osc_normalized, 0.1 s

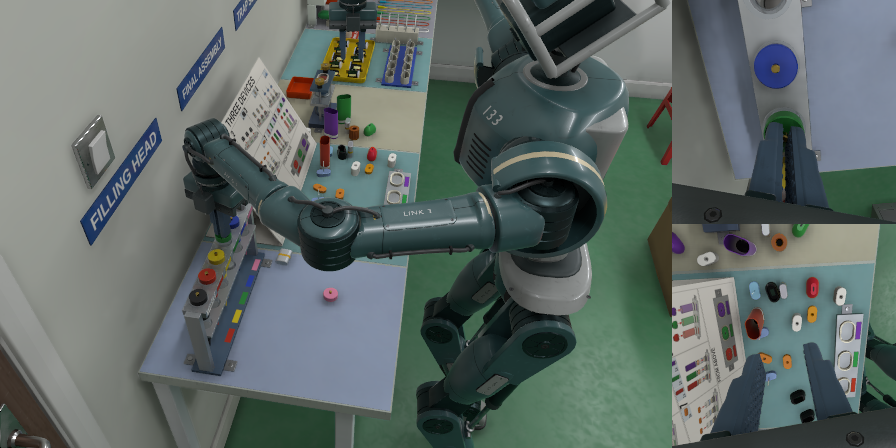R 420 -419 318, 0 -1 -100, -99 -17 1, 32. L 592 135 214, 1 0 -100, -94 35 -1, 5. Base. Camera 244 899 991, 12 -72 -69, -99 -16 0

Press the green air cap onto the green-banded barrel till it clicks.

[0.000, 0.000, 0.000, 0.000, 0.000, 0.000, 0.42, 0.003, 0.003, -0.025, 0.000, 0.000, 0.000, 1.00, 0.000, 0.000, 0.000]
